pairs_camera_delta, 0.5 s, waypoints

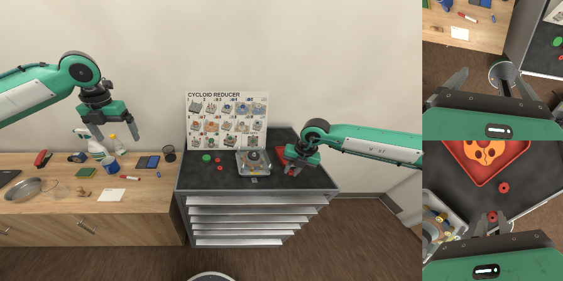R 333 130 588, -1 76 65, 90 29 -33, 23. L -310 -11 470, 0 77 64, 100 -1 1, 110. Base. Camera 532, 0 -76 -64

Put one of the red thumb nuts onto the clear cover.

R: position x=-76 y=-60 z=-38 rotation rx=+0.0 ry=-1.4 rz=-1.8 grip=-11 | L: position x=-1 y=+0 z=+1 rotation rx=+0.1 ry=+0.0 rz=+0.0 | base forward=+0 left=+0 turn_left=+0.0
